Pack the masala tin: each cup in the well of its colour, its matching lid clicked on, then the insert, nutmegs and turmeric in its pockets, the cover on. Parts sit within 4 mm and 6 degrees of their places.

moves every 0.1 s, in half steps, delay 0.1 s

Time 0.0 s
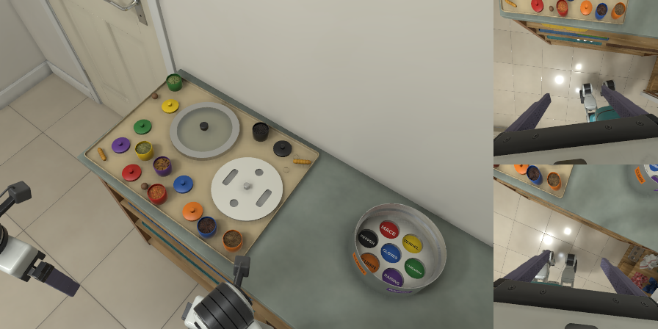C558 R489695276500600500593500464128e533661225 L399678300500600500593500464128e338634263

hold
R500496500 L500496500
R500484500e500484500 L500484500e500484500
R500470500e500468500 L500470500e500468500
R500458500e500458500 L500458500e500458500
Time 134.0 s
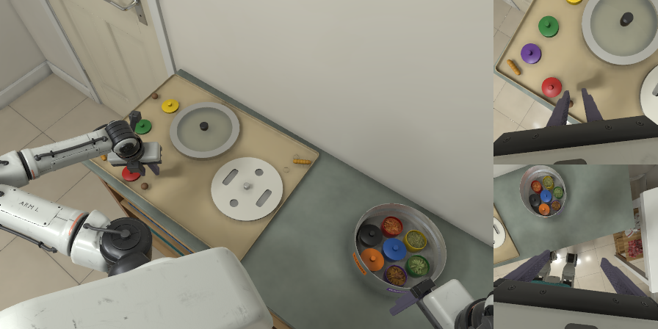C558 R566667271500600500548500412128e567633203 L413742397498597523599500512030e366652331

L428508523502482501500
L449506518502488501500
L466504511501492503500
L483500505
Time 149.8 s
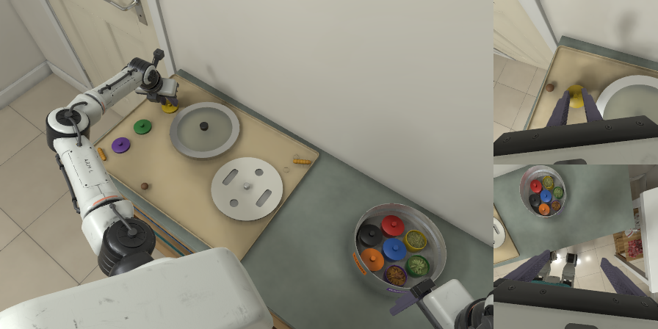C558 R566667271500600500548500412128e567633203 L423748469506592538599500484017e396663375

hold
hold
hold
L503480497
L511460493
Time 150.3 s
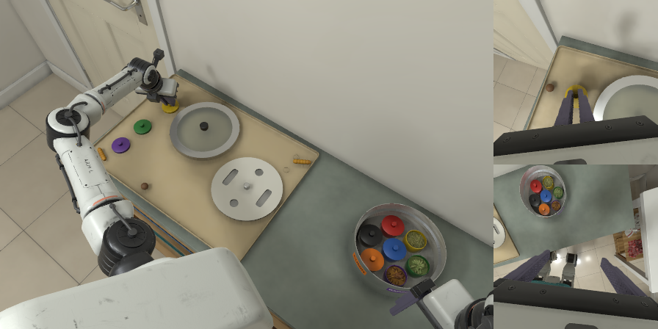C558 R566667271500600500548500412128e567633203 L423746469506592538599500484012e395663375

L532448477500504500500
L554446462500508500500
L573458452500514500500e483494488
L584474445500518500500
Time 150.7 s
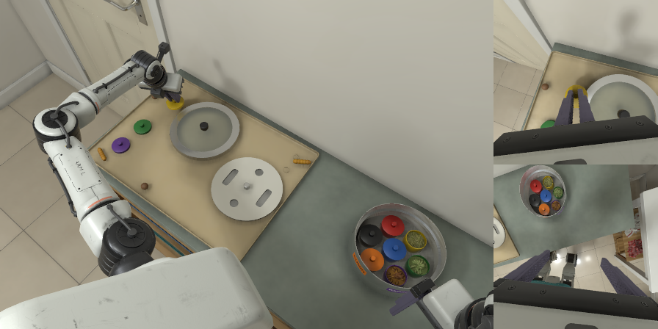C558 R566667270500600500548500412128e567633204 L434735462508592538598500478012e392660372

L588486440500518500500
L588492438498518499500
L590494439498518499500
L590494441498518499500
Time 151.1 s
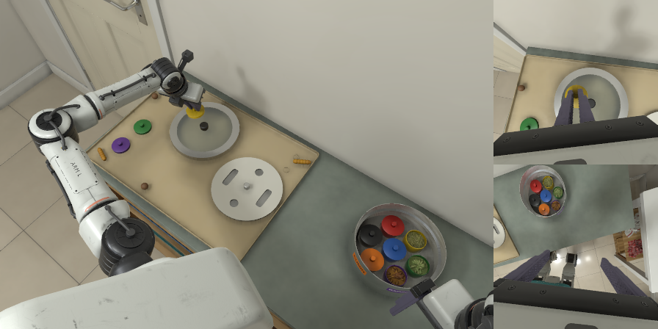C558 R566667271500600500548500412128e567633204 L453733449513592537594501465012e392660372

L590494439499518497500
L590492439499518497500
L590494439500518500500
L588494440500516500500
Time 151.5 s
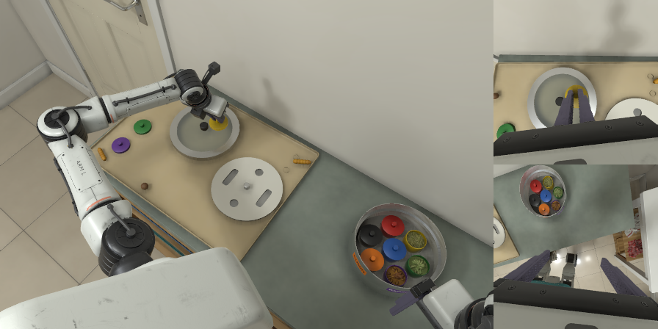C558 R566667271500600500548500412128e567633203 L476731434519592535588500452012e396662375

L588492440500516500500
L588492440498518499500
L590494439498518499500
L590494439500518500500
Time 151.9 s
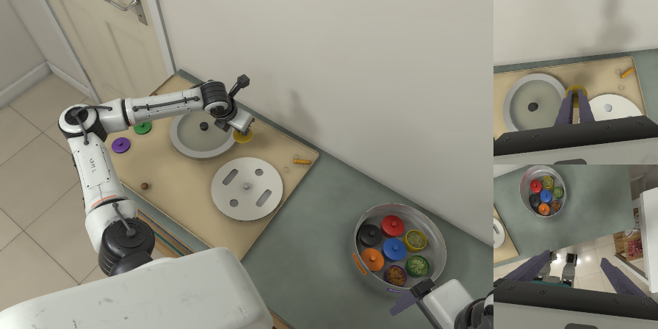C558 R566667271500600500548500412128e567633203 L493730422523592532581500442012e405667381

L588492438500516500500
L588492438501516498500
L588494438500518500500e573520520
L588494440500518500500e575518517
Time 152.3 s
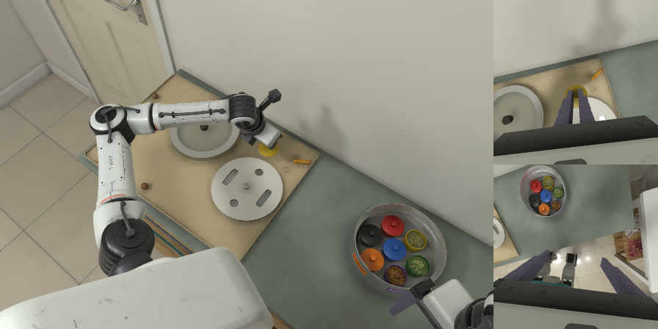C558 R566667271500600500548500412128e567633203 L515728407527592528572500431012e420673386

L590492441501516498500e581516512
L588494438499516497500e580514508
L588492438498518499500
L588492438500518500500
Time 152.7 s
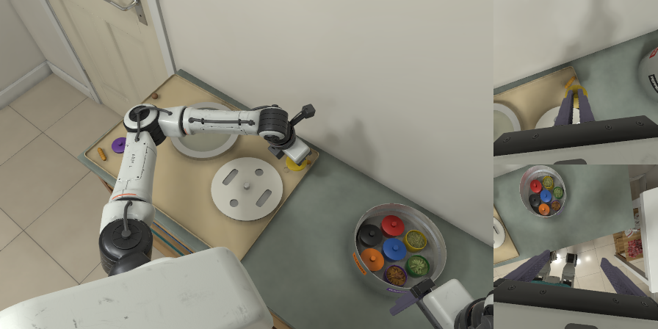C558 R566667271500600500548500412128e567633203 L532727396530592524564500423012e439676388

L588492438501516498500
L588494438501516498500
L588492438500518500500
L588492438500518500500
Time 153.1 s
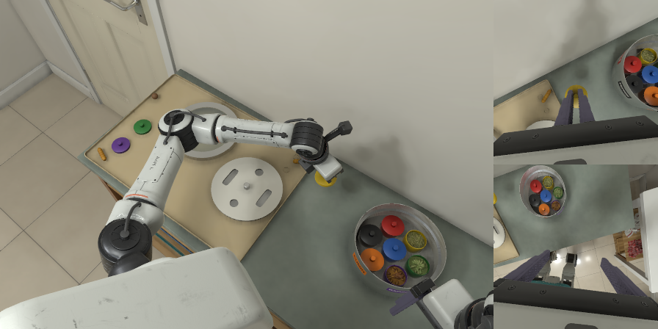C558 R566667271500600500548500412128e567633203 L555725381533592520552500415012e459678385

L588494440501516498500e585494471
L588492440501518498500
L586492438501518498500
L587494436501518498500
